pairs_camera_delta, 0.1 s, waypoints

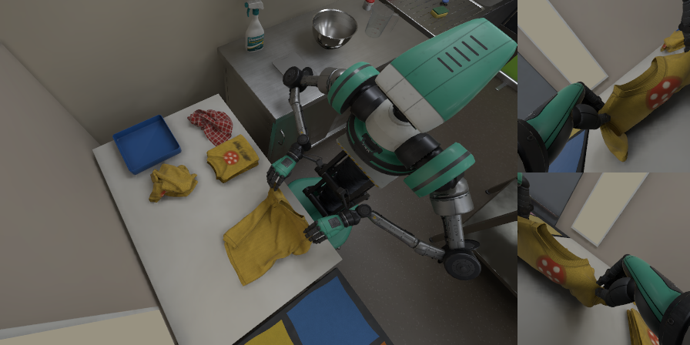R 70 61 1067, -39 76 52, -54 27 -80, 0, tips 17 36 124, 23 51 126, 3 49 126, -13 47 122, -28 49 109. L 193 235 991, -58 53 61, 72 0 69, 0, tips 14 -41 125, 21 -51 126, 3 -50 126, -13 -47 122, -27 -49 109. Base. Camera 1916, 5 -43 -90

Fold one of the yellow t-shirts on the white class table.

R: position x=+16 y=-4 z=+28 rotation rx=+0.1 ry=+0.1 rz=+0.0 thumb thumb_x=+2 thumb_y=+33 thumb_z=-16 index index_x=-4 index_y=-22 index_z=-10 middle middle_x=+2 middle_y=-10 middle_z=-6 ring ring_x=+0 ring_y=+1 ring_z=+0 little little_x=+0 little_y=+0 little_z=+0 | L: position x=+16 y=-4 z=+28 rotation rx=-1.5 ry=-3.7 rz=+1.7 grip=+1 thumb thumb_x=+5 thumb_y=-35 thumb_z=-18 index index_x=-3 index_y=+22 index_z=-10 middle middle_x=+1 middle_y=+10 middle_z=-5 little little_x=+0 little_y=+0 little_z=+0 | base forward=-1 left=+0 turn_left=+0.0
